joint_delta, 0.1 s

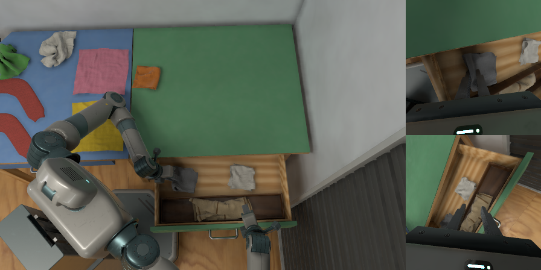R joints 67 91 -85 129 84 -44 61, 461 -390 881, 36 39 -85, -32 -80 -50, 46. L joints 48 20 -97 131 23 -89 151, 369 -43 721, 31 -29 -91, 62 -66 42, 16. Torso joints 685. Base. Camera 191 -387 2357, 24 23 -94, 71 -71 1

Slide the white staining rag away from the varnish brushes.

L501497501498502499500507 B500500500
